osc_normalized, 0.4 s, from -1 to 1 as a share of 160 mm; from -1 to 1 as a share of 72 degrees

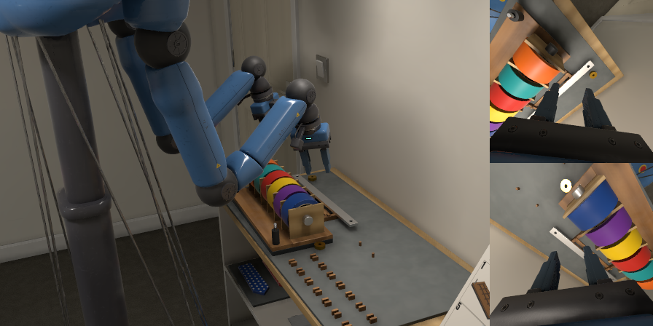R 486 -70 207, 24 10 -97, -80 58 -14, 42. L 491 243 207, 24 -3 -97, 81 56 18, 42. Base. Camera -152 -1403 814, 29 88 -37, 94 -33 -7

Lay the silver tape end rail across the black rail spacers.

[0.254, 0.075, -0.011, -0.064, 0.030, 0.215, 0.11, 0.259, -0.008, -0.017, 0.062, 0.018, -0.210, 0.11, 0.000, 0.000, 0.000]
